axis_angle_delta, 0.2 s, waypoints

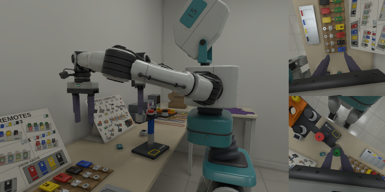R 365 90 251, 0 1 -100, -36 93 1, 29. L 530 310 237, 0 0 -100, 100 3 0, 60. Base. Camera 13 863 429, 39 -91 -12, -92 -39 0

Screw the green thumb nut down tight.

right position: 0.0 0.0 0.0; rotation: 0.00 0.03 -1.00 26.0; gripper: 0.0
left position: 0.0 0.0 0.0
base: 0.0 0.0 0.0
